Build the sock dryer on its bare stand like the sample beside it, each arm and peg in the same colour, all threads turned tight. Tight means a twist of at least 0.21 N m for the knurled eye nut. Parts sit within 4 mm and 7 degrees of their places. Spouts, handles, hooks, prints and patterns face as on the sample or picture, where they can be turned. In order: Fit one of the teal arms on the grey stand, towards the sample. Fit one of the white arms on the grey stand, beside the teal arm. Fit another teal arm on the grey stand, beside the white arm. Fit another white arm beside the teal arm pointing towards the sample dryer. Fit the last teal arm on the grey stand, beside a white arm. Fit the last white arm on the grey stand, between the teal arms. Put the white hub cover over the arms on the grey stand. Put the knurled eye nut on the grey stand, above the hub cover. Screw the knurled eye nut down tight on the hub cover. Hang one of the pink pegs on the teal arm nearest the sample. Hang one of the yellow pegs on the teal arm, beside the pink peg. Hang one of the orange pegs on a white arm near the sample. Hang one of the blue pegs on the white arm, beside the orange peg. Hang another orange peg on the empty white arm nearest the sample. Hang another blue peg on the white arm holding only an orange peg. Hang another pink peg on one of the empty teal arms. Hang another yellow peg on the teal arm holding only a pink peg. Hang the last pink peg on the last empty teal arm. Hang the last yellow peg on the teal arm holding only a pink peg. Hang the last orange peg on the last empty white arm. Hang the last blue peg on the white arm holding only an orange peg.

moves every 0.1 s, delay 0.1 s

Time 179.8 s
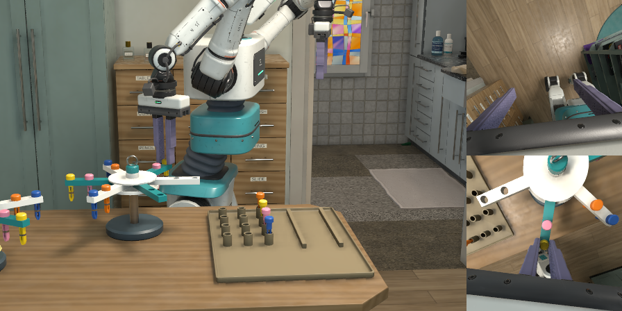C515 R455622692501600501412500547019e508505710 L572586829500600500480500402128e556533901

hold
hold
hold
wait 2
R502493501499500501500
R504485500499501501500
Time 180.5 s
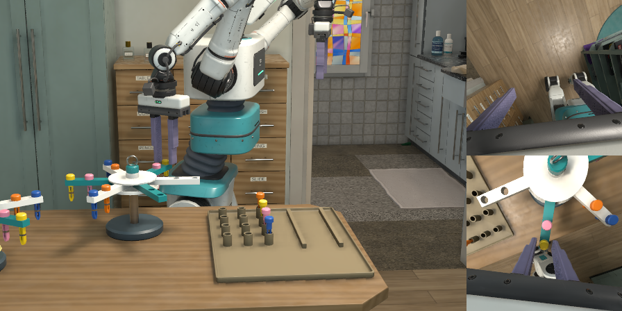C515 R455622692501600500412500547033e508505710 L572586829500600500480500402128e556533901

R513484493500503500500
R523489484500506500500
R536497474500514500500
R546504468500522499500
R550509465500526499500
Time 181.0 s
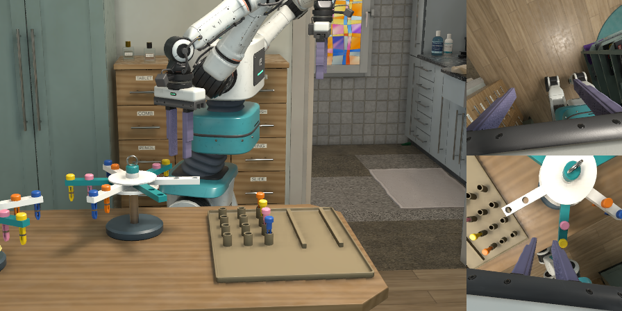C515 R468616684499600500420499560033e524511715 L572586829500600500480500402128e556533901

R551511465499527500500
R551513465499527500500e532532505
R551515465499527499500
R550516465499527498500
R550516465499527499500
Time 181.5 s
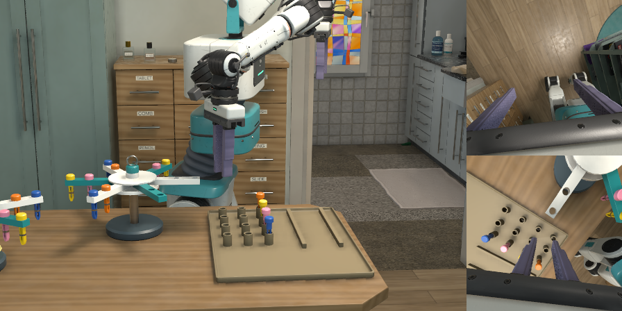C515 R495623665498600501459499591033e544530716 L572586829500600500480500402128e556533901

R548517467499524499500
R544517470499520499500
R532514477499513499500
R521510485
R510505492
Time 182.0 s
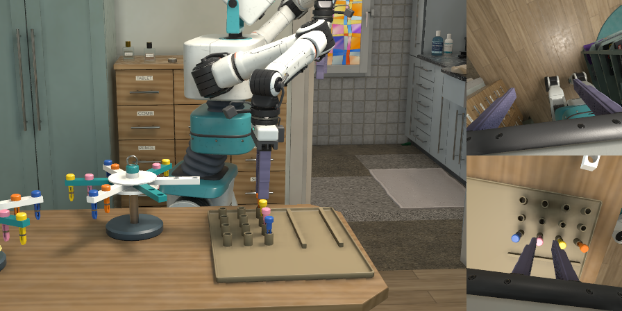C515 R516632651498600501493499600033e552545714 L572586829500600500480500402128e556533901

R503501497499501499500
hold
hold
R499507498e498498496
R498514497499499499500e499502494
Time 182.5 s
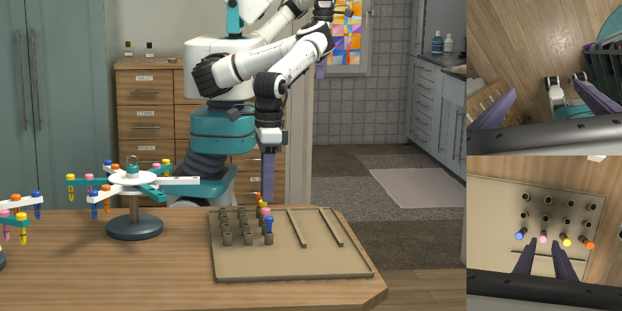C515 R518633649499600500494500600033e552546713 L572586829500600500480500402128e556533901

R499517498e500505494
R499516500
R500511500
R500507500500500500467
hold
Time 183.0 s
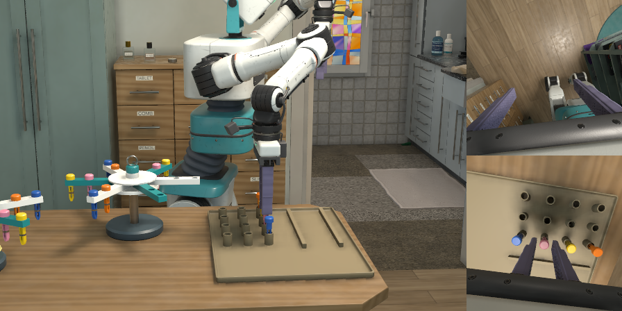C515 R517640649500600500493500600033e552548711 L572586829500600500480500402128e556533901

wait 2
R500500500
hold
R500499500
R500490500
R499479500
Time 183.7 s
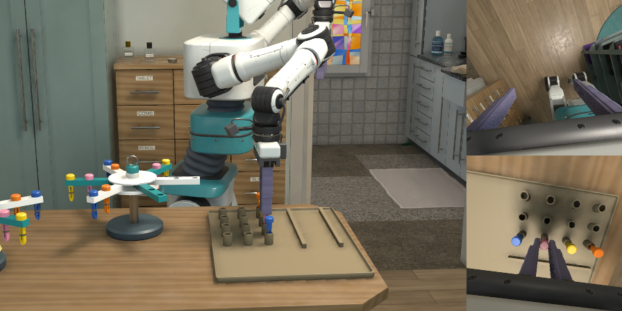C515 R517640649500600500493500600019e552548710 L572586829500600500480500402128e556533901

R496469499500502500500
R490464498500505500500
R475463496500513500500
R459465493500522500500
R449470491501527500500
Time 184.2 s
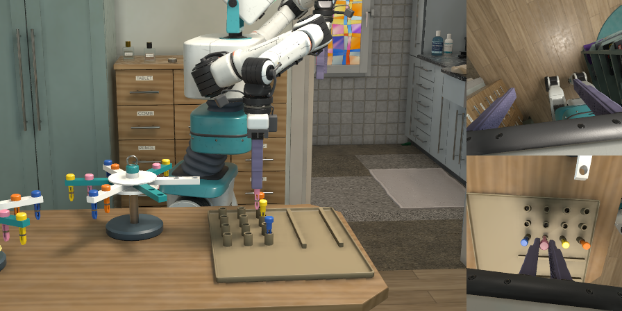C515 R510622647500600499507501600019e550541711 L572586829500600500480500402128e556533901

R445475490501529500500
R443480490500530500500e475493467
R442482490499530501500e472494467
R441484490500530501500
R442486490500529501500
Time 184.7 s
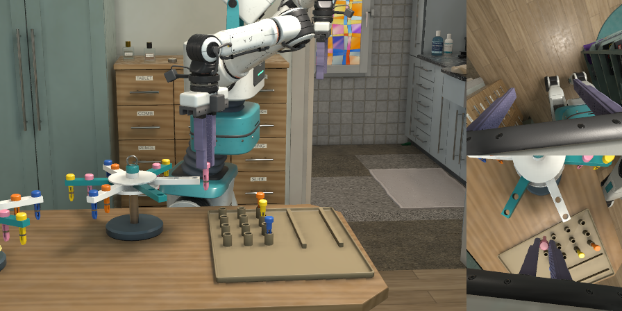C515 R479610642500600500559500581019e537537694 L572586829500600500480500402128e556533901

R444489490500526501500
R449492491500521501500
R462496494499513500500
R476499496499505500500
R489500498
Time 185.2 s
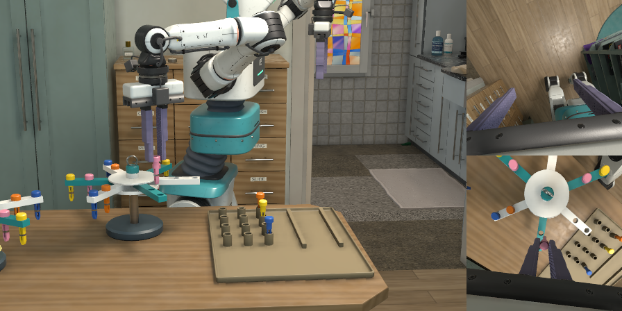C515 R453606638500600500585500553019e518538677 L572586829500600500480500402128e556533901

R497500499500500501500
hold
hold
hold
hold
R500505500
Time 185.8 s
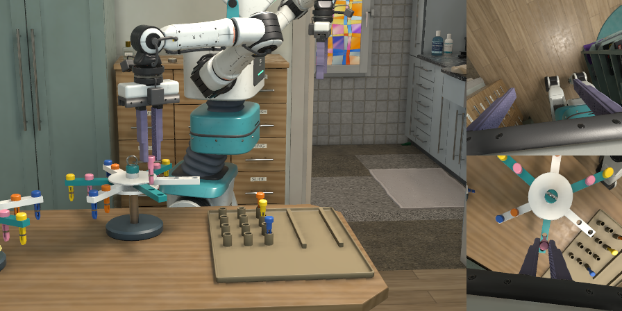C515 R451606637499600500585501553019e516538676 L572586829500600500480500402128e556533901

R500509500
R500513500
R500517500
R500521500
R500523500
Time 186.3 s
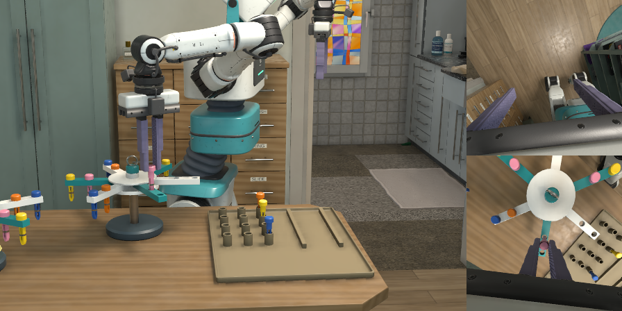C515 R451612637499600500585501553019e516539675 L572586829500600500480500402128e556533901

R500522500
R500519500
R500513500
R500508500500500500514
hold
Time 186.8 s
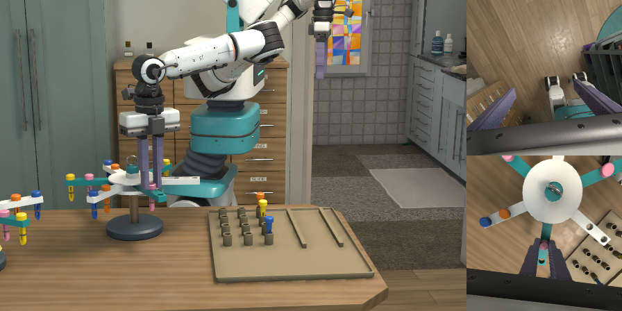C515 R451622637499600500585501553019e516542674 L572586829500600500480500402128e556533901

hold
hold
hold
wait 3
R500492500
R502484501
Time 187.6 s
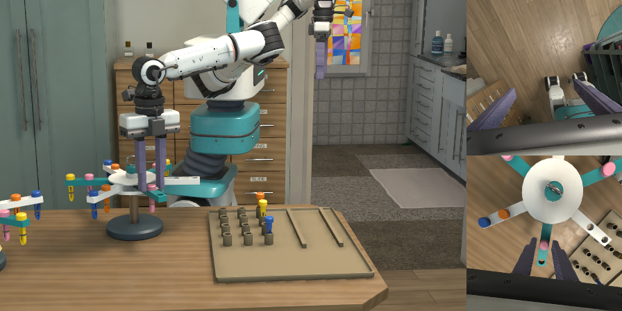C515 R451623637499600500585500553033e516543674 L572586829500600500480500402128e556533901

R511482504500498500500
R522486509500494500500
R535494515500486500500e528489525
R547500519500478500500e535488534
R553505521500473500500
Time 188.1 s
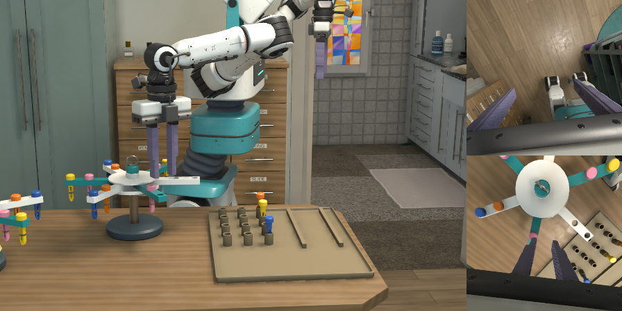C515 R461616641499600499579501561033e524539681 L572586829500600500480500402128e556533901

R554509522501471500500
R555512522501470500500
R554513522501470500500
R554515522501471499500
R553517521500472499500
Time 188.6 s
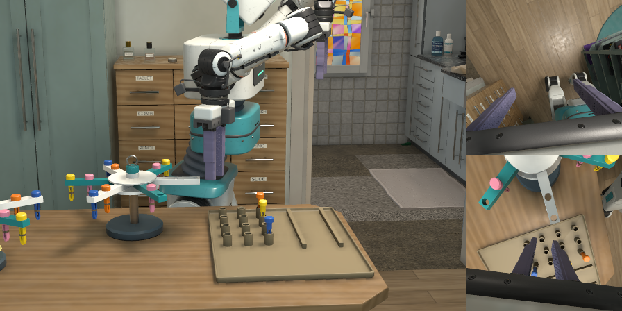C515 R490621653499600499535501593033e544537704 L572586829500600500480500402128e556533901

R549518520500475499500e516502540
R544519518501479499500e512503533
R531517513501487499500
R518514507500495500500
R508507503500499499500
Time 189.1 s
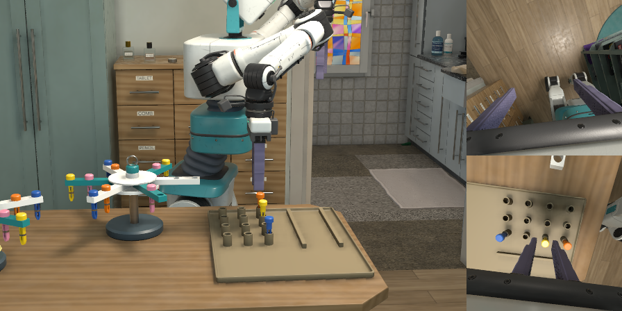C515 R514630663500600500494500600033e552540723 L572586829500600500480500402128e556533901

R503502501
hold
R500500499500500500500
R500501500
R499507500
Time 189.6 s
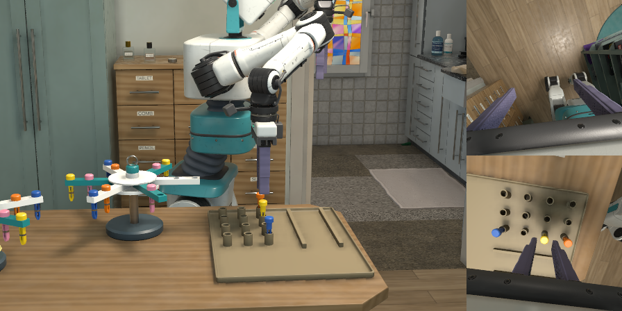C515 R516632663500600500493500600033e553541725 L572586829500600500480500402128e556533901

R500513500
R500517500
R500517500
R499512500
R499507500500500500467
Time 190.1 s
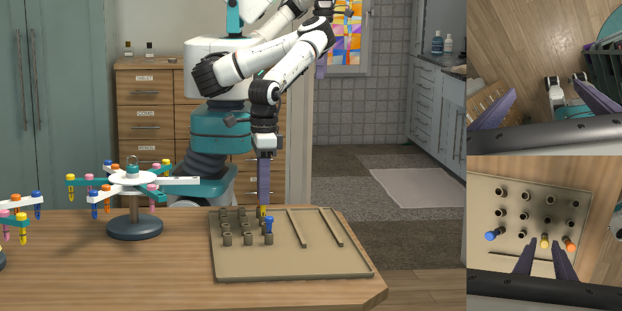C515 R516640663500600500493500600033e554544723 L572586829500600500480500402128e556533901

R500503500
hold
hold
hold
hold
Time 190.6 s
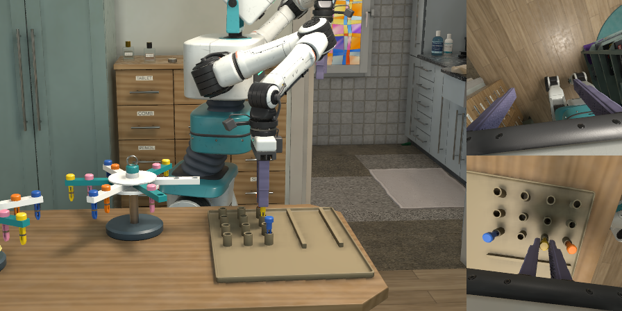C515 R516641663500600500493500600019e554545722 L572586829500600500480500402128e556533901

R500499500
R500492500
R500482500
R498473499
R495468497500502500500
R484466490500509500500e490484493
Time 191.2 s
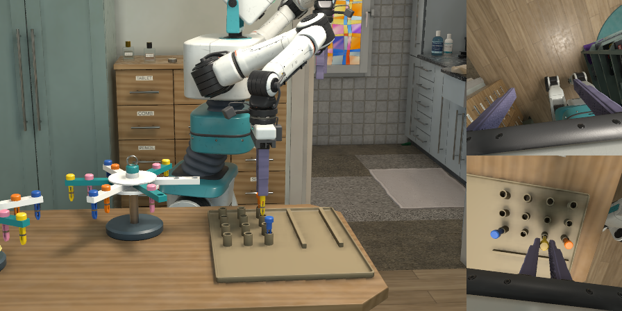C515 R516632663500600499493501600019e553542724 L572586829500600500480500402128e556533901

R473467483500516500500e487485480
R463471478500522500500e485489469
R458475474500525501500
R456479473500526501500
R455482473500526500500
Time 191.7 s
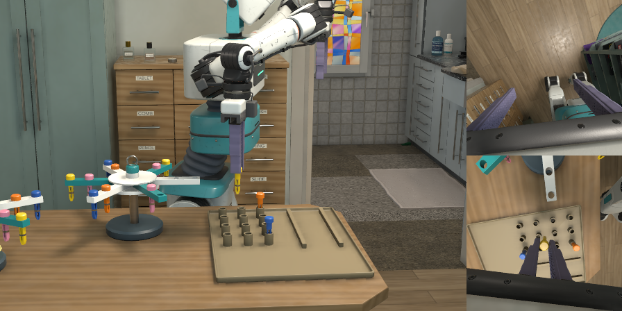C515 R498616652500600500529500596019e546535712 L572586829500600500480500402128e556533901

R454485472500526500500
R454486472499527501500
R454488472499527501500
R455489472499525500500
R457491473499521500500
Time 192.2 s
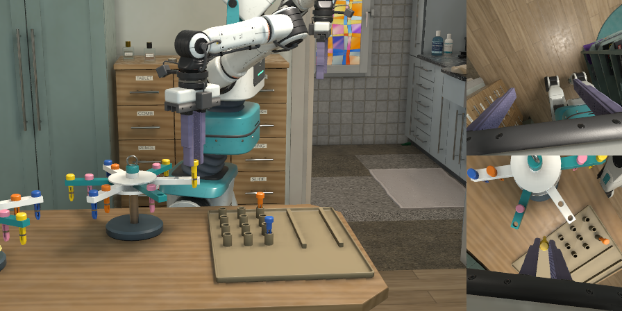C515 R473608637500600500572500569019e532536689 L572586829500600500480500402128e556533901

R462494476499517500500
R472497483500510501500e474501483
R482500489500504501500e484500491
R492500495
R498500499499500500500
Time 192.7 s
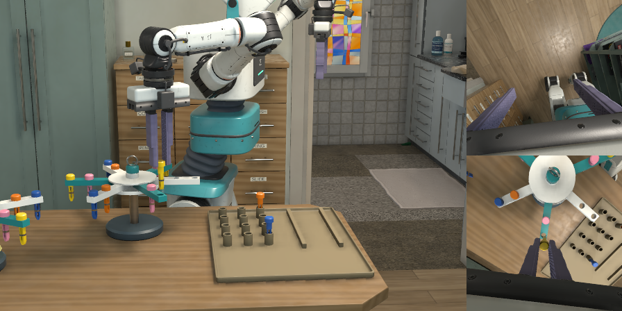C515 R457606628499600501585500552019e516538676 L572586829500600500480500402128e556533901

R500500500
hold
hold
R501504500
R501509500
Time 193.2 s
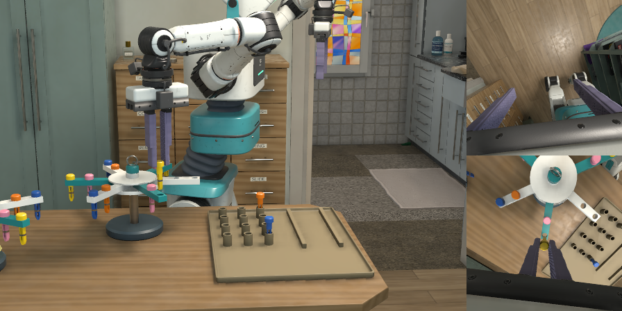C515 R457606628500600500585501552019e515538676 L572586829500600500480500402128e556533901

R500514500
R500517500
R500520500
R500523500
R500522500
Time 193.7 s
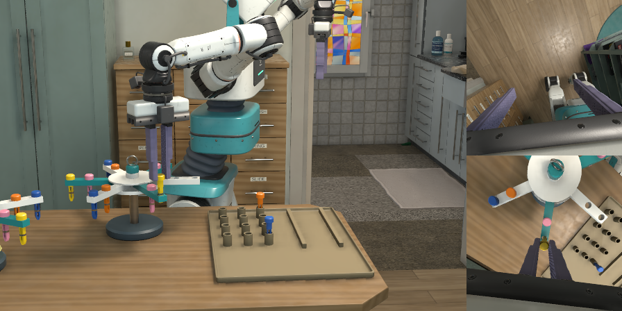C515 R457615628499600500585500552019e516540675 L572586829500600500480500402128e556533901

R500518500
R500513500
R500508500500500500514
hold
R501501499
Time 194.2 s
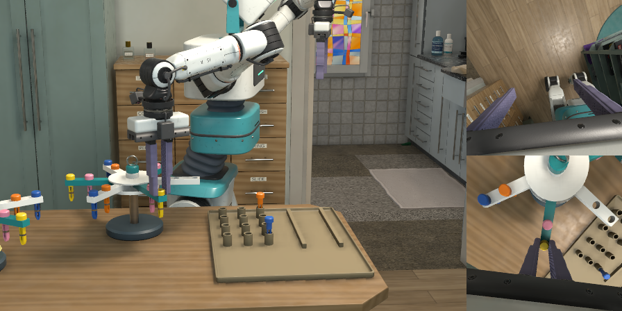C515 R457623628499600500585500552019e516543673 L572586829500600500480500402128e556533901

hold
hold
hold
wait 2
R500492501
R501485502
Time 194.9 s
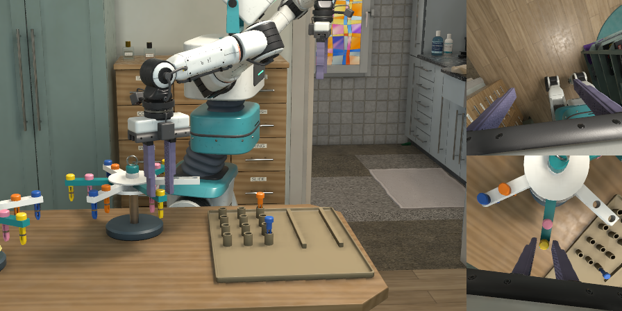C515 R457623627499600500585500552033e516543673 L572586829500600500480500402128e556533901

R507484506500498500500
R514487512500496500500
R525493522500490500500
R534499530500483500500
R540504535500478500500
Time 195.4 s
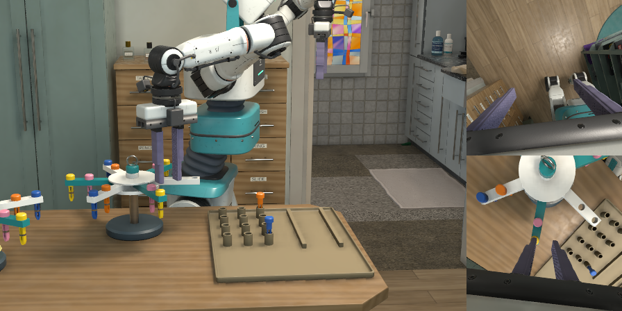C515 R464616633500600499581501559033e523539679 L572586829500600500480500402128e556533901

R541508536501475500500e533489540
R541510537501474500500e530490542
R542511537501474500500e528493544
R542513536501475500500e525496546
R541514536501475500500
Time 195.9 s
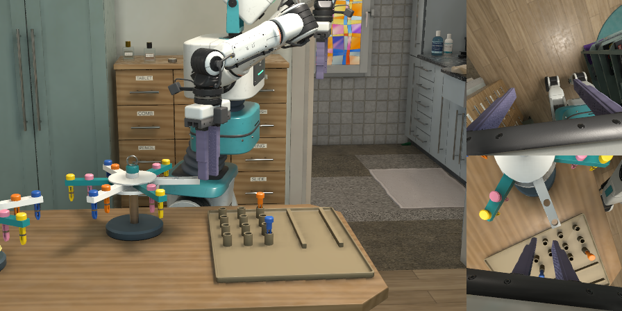C515 R486620653499600499546501589033e541534702 L572586829500600500480500402128e556533901

R541514536501474500500
R540514535501475499500
R537515533501479499500
R533515529500484499500
R525512521500490500500
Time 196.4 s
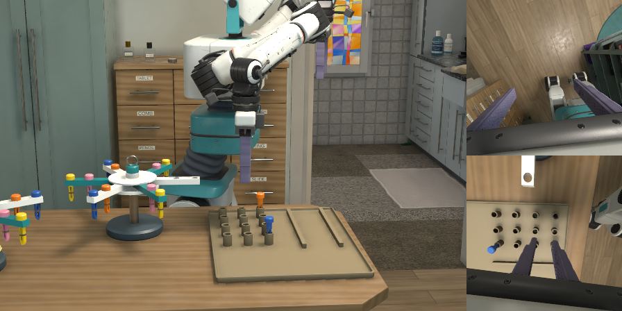C515 R508628672500600499502501600033e551535729 L572586829500600500480500402128e556533901

R516508513501496500500e502502517
R507505506
hold
hold
hold
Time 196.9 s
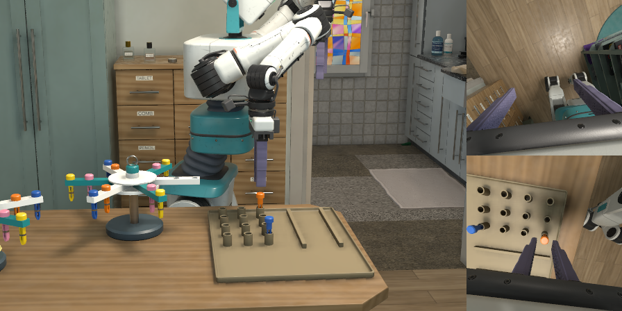C515 R515632678499600500493500600033e552537738 L572586829500600500480500402128e556533901

R501507500
R500514500
R500517500
R500517500
R500512500
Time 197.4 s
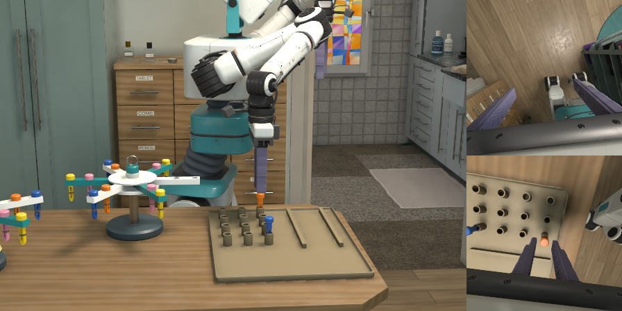C515 R515637678500600500493500600033e553539736 L572586829500600500480500402128e556533901

R500507500500500500466
R500503500
hold
hold
hold
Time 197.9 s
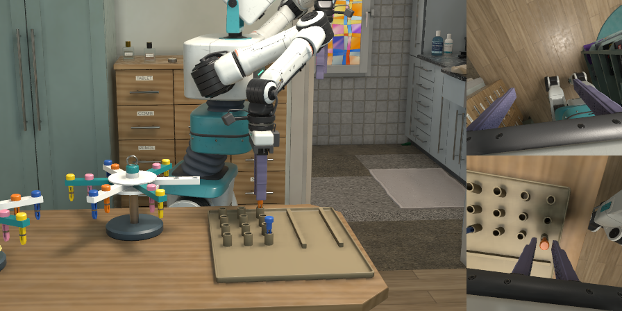C515 R515641678500600500493500600033e554541734 L572586829500600500480500402128e556533901

hold
R500498500
R500491500
R500481500
R498468499
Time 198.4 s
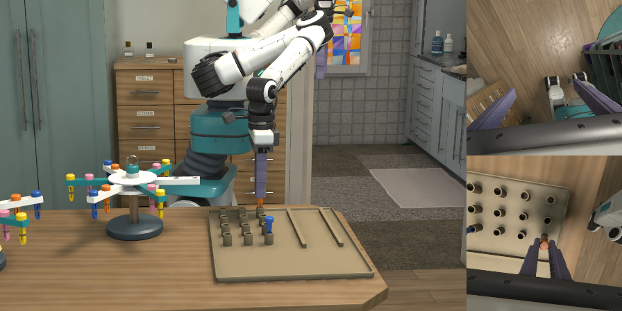C515 R515639678500600500493500600019e554540735 L572586829500600500480500402128e556533901

R493458498
R483454494500501500500e485475501
R472456490
R463461487
R457467485500501500500
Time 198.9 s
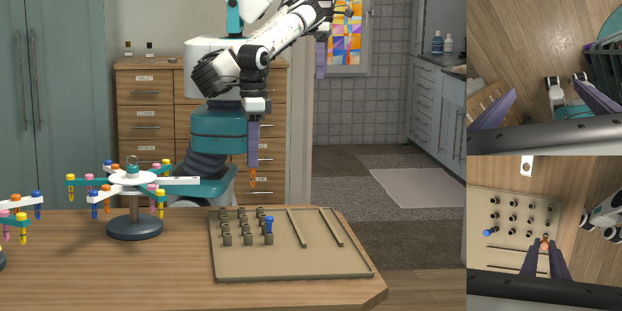C515 R509618676500600499494501600019e548529737 L572586829500600500480500402128e556533901

R452473483
R450478482500502501500e473479464
R449483481e470481463
R448487481500501501500e468485463
R451495482e468489465
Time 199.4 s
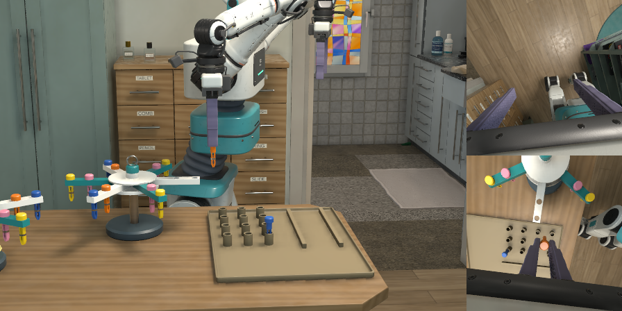C515 R483604667501600500496500600019e534517719 L572586829500600500480500402128e556533901

R457502485e471493469
R472508490e480497478
R485511494
R495508497
hold
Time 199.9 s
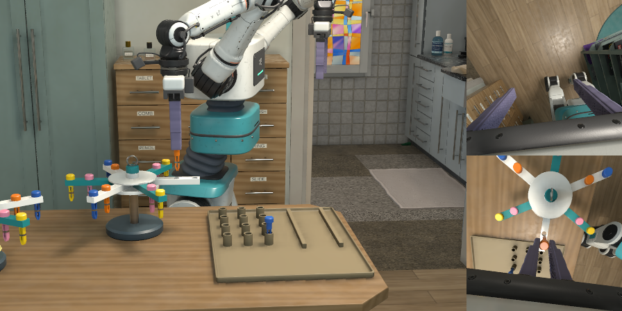C515 R464605660501600500496500600019e520514704 L572586829500600500480500402128e556533901

R501500501500501500500
hold
R500500500
R500501500
R500504500
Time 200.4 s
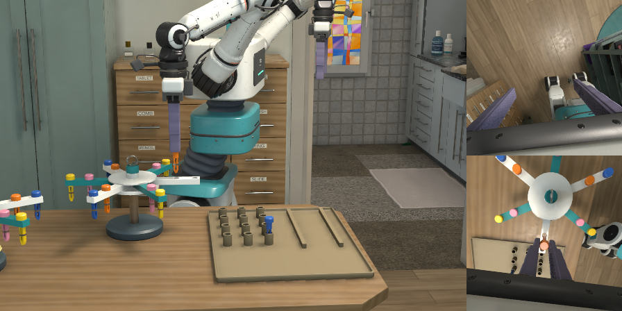C515 R464606660500600500497500600019e520514703 L572586829500600500480500402128e556533901

R500509500
R500513500
R500517500
R500521501
R500523500
